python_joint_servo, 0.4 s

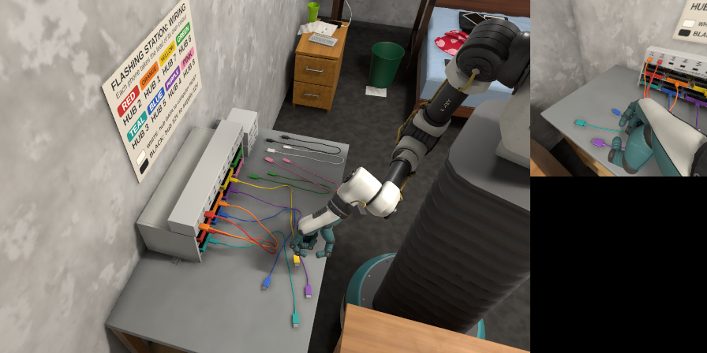R joints -15 12 115 -11 -57 77, 409 -314 893, 43 29 -86, 56 -83 0, 10, tips 17 29 107, 17 65 108, 7 43 75, -10 40 66, -21 39 60. Torso joints 438. Base. Camera 858 -117 1768, -52 -39 -76, -61 79 0
arm.servo_j([-0.270, 0.214, 2.006, -0.198, -1.003, 1.348])
arm.gripper.move(0.010)
arm.move_thumb(0.017, 0.029, 0.107)
arm.move_index(0.017, 0.065, 0.108)
arm.move_middle(0.007, 0.043, 0.075)
arm.move_ring(-0.010, 0.040, 0.066)
arm.move_little(-0.021, 0.039, 0.060)
torso.move(0.438)
base.move(0.000, 0.000, 0.000)

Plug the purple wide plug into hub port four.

arm.servo_j([-0.275, 0.198, 1.826, -0.210, -0.808, 1.348])
